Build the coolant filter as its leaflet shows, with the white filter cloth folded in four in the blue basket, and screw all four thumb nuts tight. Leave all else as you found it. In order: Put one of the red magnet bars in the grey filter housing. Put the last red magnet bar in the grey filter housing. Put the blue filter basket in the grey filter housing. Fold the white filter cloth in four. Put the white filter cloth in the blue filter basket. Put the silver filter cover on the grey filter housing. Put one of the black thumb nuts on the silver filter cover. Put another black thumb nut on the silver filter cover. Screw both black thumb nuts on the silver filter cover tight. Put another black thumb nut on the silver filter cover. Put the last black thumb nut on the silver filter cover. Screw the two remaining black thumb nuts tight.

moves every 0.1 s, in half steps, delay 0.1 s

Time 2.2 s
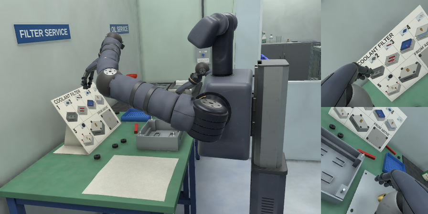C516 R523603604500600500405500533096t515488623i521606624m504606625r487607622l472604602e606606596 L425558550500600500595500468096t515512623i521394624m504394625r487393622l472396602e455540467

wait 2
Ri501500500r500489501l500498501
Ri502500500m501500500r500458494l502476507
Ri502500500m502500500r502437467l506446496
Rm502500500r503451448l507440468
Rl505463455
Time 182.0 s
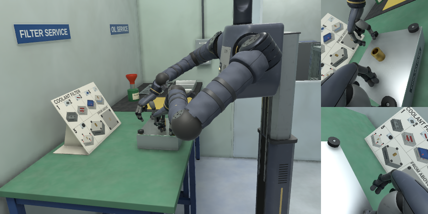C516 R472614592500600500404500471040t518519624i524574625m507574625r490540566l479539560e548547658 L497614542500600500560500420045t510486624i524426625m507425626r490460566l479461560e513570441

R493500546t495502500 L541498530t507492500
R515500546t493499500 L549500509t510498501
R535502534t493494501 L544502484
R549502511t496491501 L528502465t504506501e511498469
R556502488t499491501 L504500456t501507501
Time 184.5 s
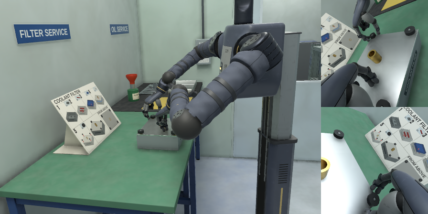C516 R481613598500600501404500471040t515520625i524575625m507574625r490540566l479539560e555538662 L501614544501600499561499420064t522505624i524426625m507425626r490460566l479461560e513571444

L522498516t487466498
L522498496t493463497
R498502504 L515498475t499463496
L504496458t503466495e511486451
L496496457t504472494
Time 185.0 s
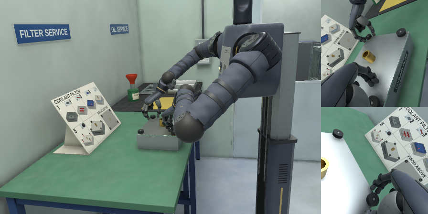C516 R481614599500600500404500471040t515520625i524575625m507574625r490540566l479539560e555538662 L507614542500600500561499420041t508482624i524426625m507425625r490460566l479461560e515573443

L490498475t502481495
Lt499489497
Lt499493498
Lt499496499
Lt499498500
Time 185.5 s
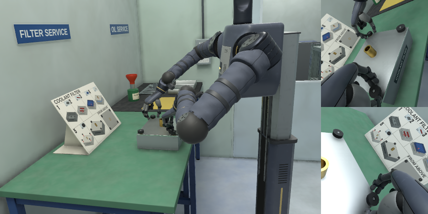C516 R481614599500600500404500471040t515520625i524575625m507574625r490540566l479539560e556538662 L507614537500600500560500420028t514469622i524426625m507425625r490460566l479461560e516571437

Lt499499500
R496502500 L494498501t499501501
R496502502 Lt499502501
Lt499503501
Lt500504501
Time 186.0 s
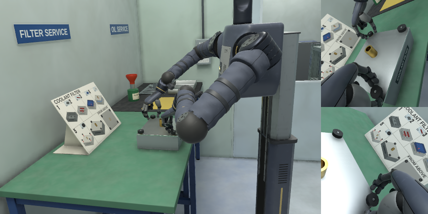C516 R480614599500600500404500471041t515519625i524575625m507574625r490540566l479539560e555538662 L507613537500600500560500420032t514473624i524426625m507425625r490460566l479461560e516571437

Lt501506501
Rt499504500i500497500m500497500 Lt501498500i500503500m500504500
Rt499506500i500495500m500495500 Lt501495500i500505500m500505500
Ri500495500 Lt501495500m500505500
Rt500506500i500495500m500495500 Lt500496500i500504500m500506500
Rt500506500i500495500m500495500 Lt500501500i500504500m500506500
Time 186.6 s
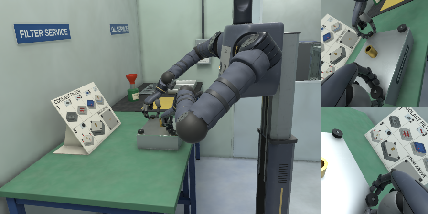C516 R480614599500600500404500471033t515522625i524570625m507570625r490540566l479539560e555538662 L507613537500600500560500420028t515473624i524430625m507430625r490460566l479461560e516571437

Rt500506500i500495500m500495500 Li500504500m500506500
Rt500507499i500495500m500495500 Li500505500m500500499
Rt500506499i499498500m500499500 Li500505500
Rt501517495i498493498m499494497r500500498l500501498 Lt501494499i499502499m499505498
Rt503527491i498488496m499489495r500500497l501500497 Lt502485496i498506498m499510497r500500497l500500498
R500502500500504500500t503531488i498485495m499487494r500500497l501500497 L500500500500504500500t502481495i498508497m499512497l501500497
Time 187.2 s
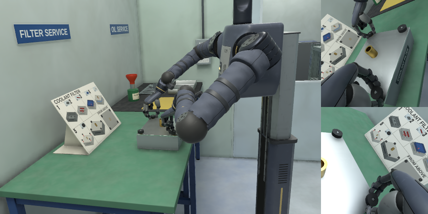C516 R480614599500600500404500471023t515527625i524565626m506565625r490540565l479539559e555538662 L506613537500600500560500420025t515474624i524435626m507433625r490460566l479461560e516571437

R500502500500534500500r500500497l501500497 L500500500500534500500t502480494i498510497m500512496r500500497
R498502500500568500500i498485494m500486494r500500497 L500502498500568500500i499510497r500500497l501499497
R498502500500586500500t504530489i497485495r500500497l500500498 L502502498500586498500t501479493r500500497
R498502500500590500500r500500497l500500498e461574470 L504500500500590498500t498475491i499513496m500513495r500500497l500500498
R500502500502588500500 L506500501500588498500t494474490i498516495m500514494r500500497l500500498e452420517
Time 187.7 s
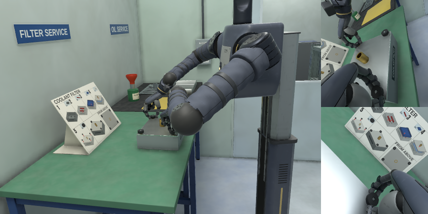C516 R480614599501600500401501510021t513528624i524564625m507564625r490540561l479539555e553545660 L506614537500600500524500403021t521471624i524434625m506436625r490460561l479460555e511561433

R500502500502586500500t507531488r500501498l500501498 L500500500500586500500i498513495m500515493l500500498
R500502500502564500500 L500500500500564498500t490475490r500499497l500499498
R500502500502532500500 L496498500502532500500t488477490i498510496m500515493l500499498
Ri498485495r500501499l500501499
Lt486478491i499508498m500516493r500499499l500499499
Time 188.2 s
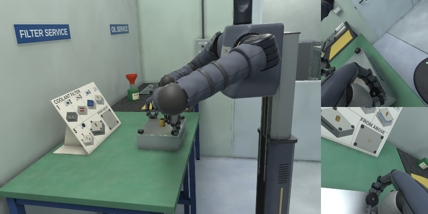C516 R481614599500600500424500565021t514528624i524565625m507564625r490540558l479540552e544561651 L507614537500600500465500406015t524467623i523439624m506436625r490459557l478459552e503549438

Rt505529490 Lt488479492m500515494
Rt502514496i499493498m499493498 Lt495490497i500504499m500507497
Rt499500500i499500500m500501500 Lt500500499i499500500m499500500r500501500l500501500
Rt500498500i499502500m500502500r500499500 Lt500501500i499498500m500498500
Rt500497500i500503500m501503500 Lt499502500i499497500m500497500
Rt500497500i500504500m500503500 Lt498503500i500497499m500496499
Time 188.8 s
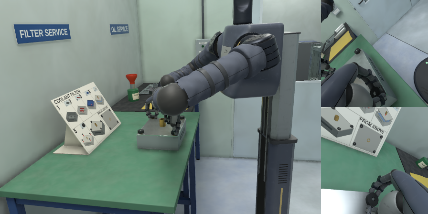C516 R481614599500600500425500566025t514526625i524566626m506566625r490541557l478541552e543561651 L507614537500600500464500407018t526469623i523437624m506434625r491459556l478459551e503549438

Rt500493500i500507500m500507500r500500502l500499502 Lt495508501i500493500m500494500r500500503l501500501
Rt501493500i500505500m500505500r500501505l500499503 Lt491510501i501491501r500501504l501501505
Rt501493500 Lt492507501i501492501r500500507
Rm500501500r500499504l501499505 Li500498501l500501503
Rt501497500r500498503 Lr500500502l500500502
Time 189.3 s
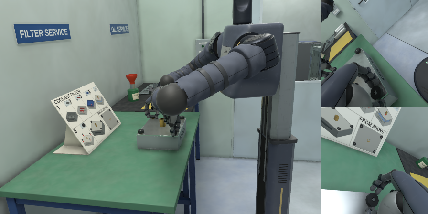C516 R480614599500600500425500566037t514521624i524573626m507572625r491541561l478540554e543561651 L506614537500600500464500407037t518479624i524427625m506427625r491460561l479460555e503549439

R500500498500478500500r500499503l500499504 L502500500500478500500t499500500i500501500r500500502l500500502e511516487
R500502500500442500500l500500502 L502500500500444500500t499499500e537558472
R500500500500418500500 L502500498500420500500r499500502l500500502e560592468
R504500502500410500500t499500501r499501501 L502500498500410500500
R502500502500408502500 L500500500500406500500
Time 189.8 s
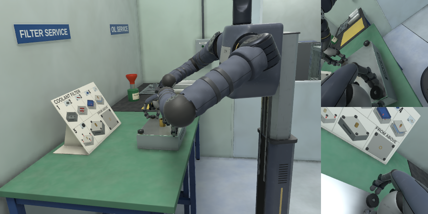C516 R480614599501600500407501536040t517518624i524573626m507573625r491540565l479539559e548553656 L507614537500600500497500400037t516479624i524427625m506427625r490460565l478460558e510560434

R502502502498406500500t499502500 L498500502500406500500
R500502502498428500500 L498498502500426502500l501501501
R498500504498464502500t498501500 L498498502500462502500
Rt498501500i500498500
R500500500500498502500t498501500i500497499
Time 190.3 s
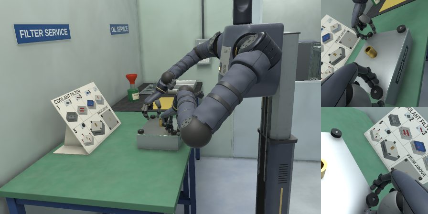C516 R480614599501600500404501472039t516520624i524575626m507573625r490540566l479539560e555538662 L507613537500600500560500420037t515479624i524427625m506427625r490460566l479461560e519575437

Rt498501500i500496499
Rt498501500
Ri500498500
Ri500501500
L500502502
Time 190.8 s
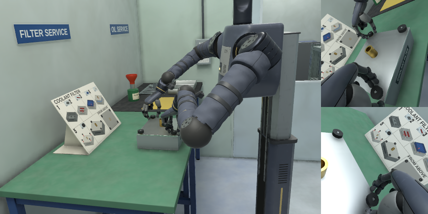C516 R481614599500600500404500471036t515521624i524572625m507573625r490540566l479539560e555538662 L507613537500600500560500420037t515479624i524427625m506427625r490460566l479461560e519575437

hold
L500502502
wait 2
Rt500505500i500497500m500496500 Lt500497500i500504500m500504500
Rm500495500 Lt500496500m500505500
Rt501506500i500496500m500495500 Lt499496500i500504500m500505500
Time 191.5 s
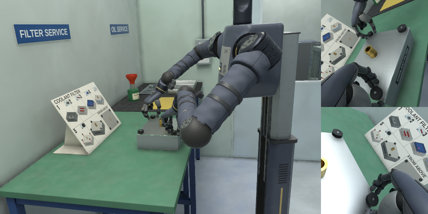C516 R481614599500600500404500471036t514521625i524572625m507572625r490540566l479539560e555538662 L506614538500600500560500420035t516478624i524428625m506428625r490460566l479461560e519575437

Rt501505500i500497501m500495500 Lt499496500i500504500m500505500
Rt500505500i500496501m500495500 Lt500497500i500504500m500505500
Rt500503500i500495500m500495500 Lt500501500i500504500m500505500
Rt500501500i500493500m499500500 Li500504500m500500499
Rt501508498i500496499m499497499 Li500505500
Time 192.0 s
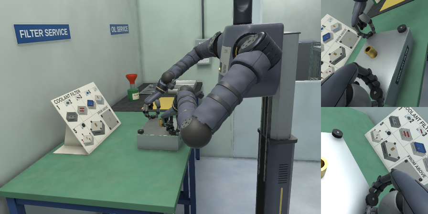C516 R480614599500600500404500471025t515526625i524566626m507565626r490540566l479539560e555538662 L506614538500600500560500420025t515475624i524435625m506434626r490460566l479461560e519575437

Rt502520494i499492497m499492496r500500498l500500498 Lt500495499i499502499m500504498
Rt503530489i498487495m500487494r500500497l501500497 Lt501485497i499505498m500509498r500499498l500500498
R500502500500506500500t503532488i497485495m500486494 L500500498500506500500t502481495i498508497m500511497r500500497l501500497
R500502500500538500500r500500497l501501497 L500500498500538500500t502480494i499510497m500511496
R498502498500572500500r500500497 L500500500500572500500r500500497l501499497
R498502500500588500500t504530488l500500498 L502500500500588498500t500480494m500512495r500500497
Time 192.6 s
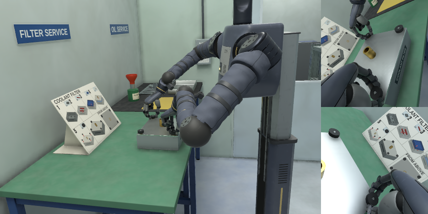C516 R481614599500600500402500481021t514528624i524565625m506564625r490540563l479540556e555540662 L506614537500600500551500414022t516473624i524437625m506436625r490460563l479461557e518573436

R498502500500592500500t506530488r500501497l500500498e457576466 L504500500500592498500t497477493i498512496m500512495l500500498
R498502500502594500500 L500500500500594500500t495475491i498513495m500514494r500500497l500500498e458442516
R500502500502588500500r500501497l500501498 L498498500502588500500t493475491l500500498
R500502500502556500500 L500498500502556498500t489476491r500499497l500499498
R500502500502522500500 Lt487477491i498509497m499514494l500499498
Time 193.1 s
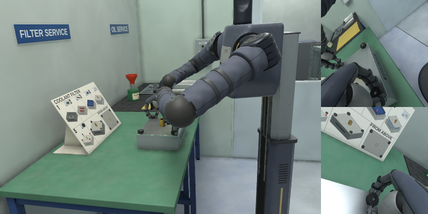C516 R481614599500600499418500558021t512528624i524564625m507564625r490541558l478540553e545558653 L507614538500600500473499404015t525469623i524440624m506437625r490460559l479460554e507558437

Rt509530489m499485494r500501499l500501498 L494498501500506500500
R500502500500502498500 L494498501t485478491m500515493r500499499l500499499
hold
Rt510530488r500501499 Lt484478491r500499499l500499499
Rt508523492i498489496m499488495 Lt492484494i499506498m500511495
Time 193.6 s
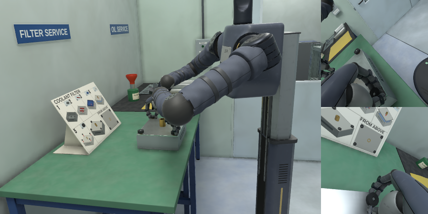C516 R481614599500600500424500565021t512528624i524564625m507565625r490542557l478542551e543561651 L507614537500600500464500407014t525468623i523441624m505437625r490459557l478459551e507557438

Rt502508498i499496499m500496499 Lt495494499i500502500m500504499
Rt499499500i500501500m500501500r500499501 Lt500501500i500499500m500499500r500501501l500501501
Rt500498500i500502500m500502500 Lt499502500i500498500m500498500
Rt500497500i500503500m500503500 Lt498503500i500497500m500497500
Rt500496500i500504500m500504500 Lt498504500i500497500m500496500
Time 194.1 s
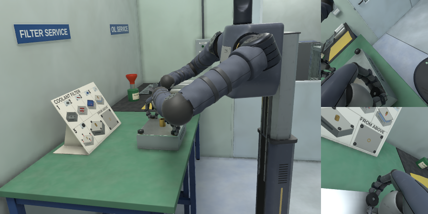C516 R481614599500600500424500565025t511526624i524566626m507567625r490542557l478542551e543561651 L507614537500600500464500407018t527470623i524438624m505435625r490459557l478459552e506557438

Rt502493500i500506500m500507500r500498503l501498502 Lt493509501i500491501m500493500r500500502l501501503
Rt503493500m499508500r500499506l501498505 Lt490509501i500490501r500499505
Rt504493500l500499504 Lt491506500i500493500m501496500r500500505
Rt504495501m499501500r500499503l499501504 Lt495501500i500498500l500500502
R500500500500494500500t504497501m500498500r500500502l500499504 L500500500500494500500r500500502
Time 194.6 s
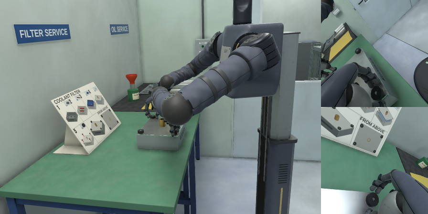C516 R481614599501600500425500566040t514519624i524573625m506576625r490540562l478540555e543561651 L506614538500600500464500407038t516480624i524427625m506427625r490459562l478460555e506557438

R498500500500464500500t503499501r500500502l501499504 L500500498500464500500r500500502l500500502
R498502500500432502500m500498500r500500502 L500502498500432500500r500500502
R502502500500414502500t500501500m500499500r500500502 L504500500500414500500r500500502l500500502
R504502502500408500500 L504498502500410500500
R502502504500408500500t497501500 L500498502500408500500r500501501l500500502
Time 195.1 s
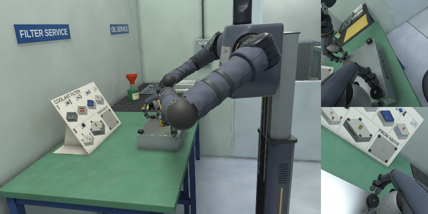C516 R480614599500600500405500530040t519518625i524573625m506573625r490540565l479539559e549551657 L507614537500600500504500400037t516479624i524427625m506427625r490459565l478460557e510560434

R500502504500412500500t496501500 L496500502500410502500
R500500502498440502500t496501500 L496500502500440502500l501500501
Rt496501500i500499500 L498500500500476502500l501501501
hold
Rt498501500i500497500 L502500498500500500500
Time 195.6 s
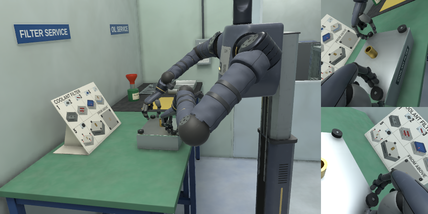C516 R480614599501600500404501471039t515520625i524575626m506573625r490540566l479539559e555538662 L506614538500600500560500420037t516479624i524427625m506427625r490460566l479461559e518573437

R500502500t499504500i500498500m500497500
Rt500505500m500495500
Rt501506500m500495500
Rt501506500m500495500
Rt501506499i500498499m500495500
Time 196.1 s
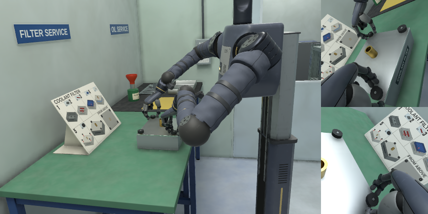C516 R481614599501600500404500471034t514523625i524575626m506568625r490540566l479539559e555538662 L506613538500600500560500420037t516479624i524427625m506427625r490460566l479461560e518574437

Rt500506499m500495500
Ri500496499m500498499
Rt501515496i499492499m500494497r500501498l500500498
Rt503526492i499488498m500489495r500500497
Rt503529489i499488497m499486494l501500497
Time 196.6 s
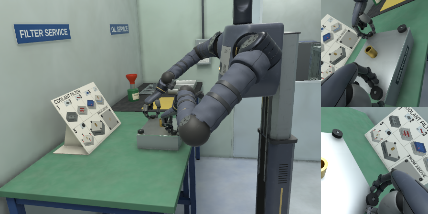C516 R481614599501600500404500471025t515527624i523568625m506565625r490540565l479539558e555538662 L506614537500600500560500420037t516479624i524427625m506427625r490460566l479461560e518574437

R498500500500504500500m499485494r500500497
R498502498500532500500t502528490i499491498m499484494r500500497l501501498
R496502498502568500500t502527490l500500498
R496500500502588500500m500485494r500500497l500500498e468562479
R496500502500594502500
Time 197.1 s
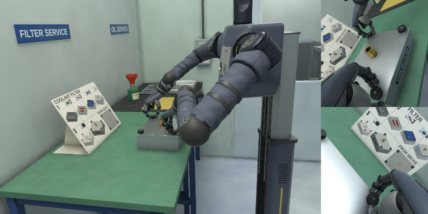C516 R481614599501600500400501502021t511529624i524565624m505565625r491540560l479539555e554542661 L507613537500600500560500420037t516479624i524427625m506427625r490460566l479461560e518574437

R496502502500594500500t509527490m500484493r499501497l500501498
R498500504502592500500t512528490l500501498
R500500504502562498500
R498500500500526500500t515528490r500501499l500501499
Rt516527490i498492497m500486494l500501499
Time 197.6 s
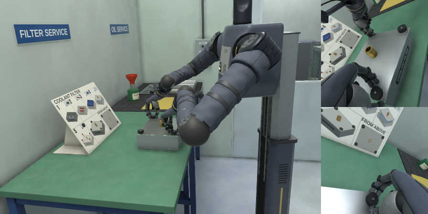C516 R481614599500600500424500565018t507531623i524565624m506563624r490541557l478541552e544561651 L506614538500600500560500420037t516479624i524427625m506427625r490460566l479461560e518574437

hold
Rt513522493i498493498m500489496r500501499
Rt505508498i499497499m499496498
Rt500499500i500501500m499500500r500499500
Rt500498500i500502500m499502500r500499501
Rt501497500i500503500m500503500
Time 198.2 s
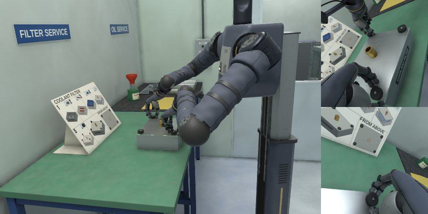C516 R481614599500600500424500565021t506529623i524566624m506564625r490541556l478541551e544561651 L506614538500600500560500420037t516479624i524427625m506427625r490460566l479461560e518574437

Rt501497500i500504500m500504500
Rt505492501i500506501m500507500r500500502l501498502
Rt508492501i500503501r500499506l501497503
Rt510493501i500502501l500499505
Rt509496501m501501501r500500503l500500504
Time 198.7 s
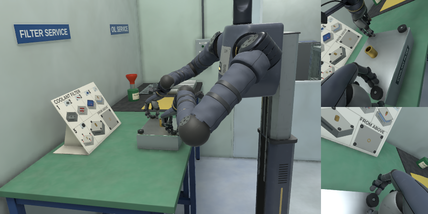C516 R480614599500600500425500566037t512520624i524572625m506572625r490540561l479539554e543561651 L506614537500600500560500420037t516479624i524427625m506427625r490460566l479461560e518574437

R502500500500496500500r500500502l500500503
R500500500500466500500t504499500r500500502l501499502
R500502500500432500500t502500500l500500502
R502502502500412500500t500501500r500500502l500500502
R504502502500408500500t498502500
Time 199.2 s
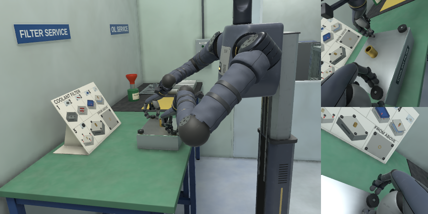C516 R480614599500600500408501538039t521518624i524572625m507572626r490540564l479539559e547555655 L506614537500600500560500420037t516479624i524427625m506427625r490460566l479461560e518574437

R502502502500408500500t496502500
R500502502500410500500t495501500
R498500502498440502500t495501500
Rt496501501
Rt497501500
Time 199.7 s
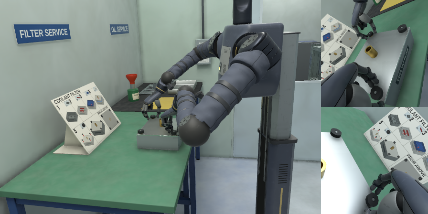C516 R480614599501600500404501472038t516520624i524574626m507572626r490540566l478539560e555539662 L506614537500600500560500420037t516479624i524427625m506427625r490460566l479461560e518574437

hold
Rt499505500m500496500
Rt501505500m500494500
Rt501505500m500494500
Rt501506500i500501500m500494500
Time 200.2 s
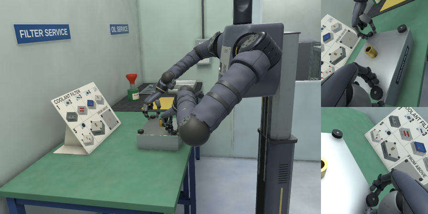C516 R481614599501600500404500471032t514524625i524573626m507568626r490540566l478539560e555538662 L506614537500600500560500420037t516479624i524427625m506427625r490460566l479461560e518574437

Rt501506500m500494500
Rt500501500i500499500m500499500
Rt501512497i499493499m499495498r500500499l500500499
Rt502523492i498488497m499490495r500500497l501500497
R500502500500504500500t503531488i498486496m499486493
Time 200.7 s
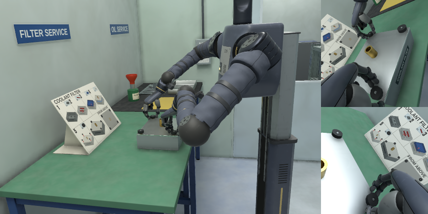C516 R481614599500600500404500471023t515528624i523567624m506565626r490540564l479539558e556538662 L507614537500600500560500420037t516479624i524427625m506427625r490460566l479461560e518574437

R498502500502532500500t503528489m499485493r500500497l501501497
R498502500502568500500t503528489i499490497m499484493r500500497l501501497e479538488
R496502500500588500500t505528489r500500497
R496502502500594500500t509528490i499491498m500483493r500500497l500500498
R498500500500594500500
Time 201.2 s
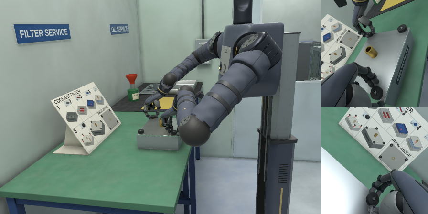C516 R481614599501600500402501519020t508530623i524565624m505564625r491540560l479540554e552545660 L507613537500600500560500420037t516479624i524427625m506427625r490460566l479461560e518573437

R498500500502590500500t514528490i498491498m500485494r500501497l500500498
R498500496502560500500
R497500492500526500500t517526490i498489497m499489496l500501498
Rt518525490i498488496r499501499
Rt512527490i498488496m499488495l500501499
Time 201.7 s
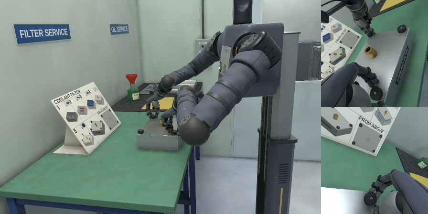C516 R481614600500600500425500566013t506534622i524565624m506559624r491541557l479540552e544561651 L507613538500600500560500420037t516479624i524427625m506427625r490460566l479461560e518573437

Rt511526490
Rt510518494i498491498m500495497r500500501l500500501
Rt509501500i499500500m500506501r500500504l501499503
Rt507488502i500507501m501513502r500499508l501498507
Rt507487502i500508501m501515502
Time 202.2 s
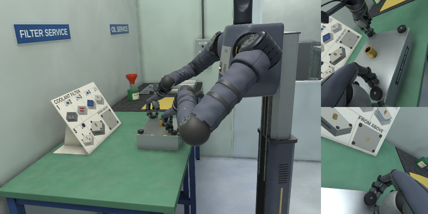C516 R481614600500600500425500566015t505533622i524566625m506560624r490541559l479540553e544561651 L507613538500600500560500420037t516479624i524427625m506427625r490460566l479461560e518573437

Rt509487502i500507501m501513501
Rt509491501i500503500m500505500r500500502l500500502
Rt508493500m499500500r500500502
R502502502500496500500t505496500i500499500m500498500 L502500502
R500502502500466500500m500499500
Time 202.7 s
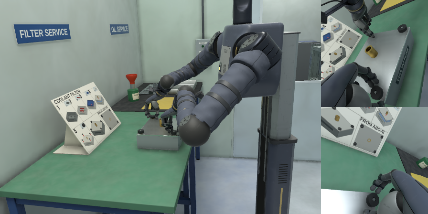C516 R480614599500600500424500565041t518517624i524574625m506574625r490540566l479539559e543561651 L506614537500600500560500420037t516479624i524427625m506427625r490460566l479461560e518573437

R500500500500432500500t500500501
R502500500500412500500t498501500
R502500502500408500500t497502500
R502502502500406502500t496502500
R500502500500410502500t496502500
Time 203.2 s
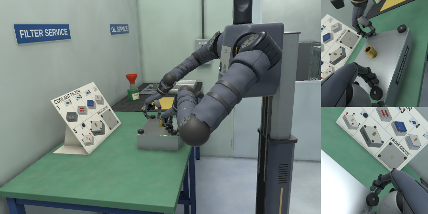C516 R481614599501600500400501506040t518518624i524573625m506573625r490540566l479539559e552547659 L507614538500600500560500420037t516479624i524427625m506427625r490460566l479461560e518574437

R498500502500442502500t496502500
R498500502498476502500t496500500 L498500500
Rt499505499i500496499m500498499r500500499
Rt500507499i500495499m500496499r500500497l500500497
Rt500509499i500494499m500496499l501500497
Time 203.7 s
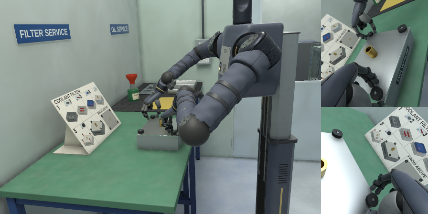C516 R480614599500600500404500471037t515522624i524574626m506572625r490540566l479539559e555538662 L506614538500600500560500420037t516479624i524427625m506427625r490460566l479461560e518574437

Rt501515497i499489498m500493498r500500497
Rt502523493i499484497m499490497r500500497l501501498
Rt502524492i499483496m499491497l500500498
R500500500500504500500t502525491i498480495m500492497r500500497l500500498
R500502498500532498500i498479495m500492498l500500498
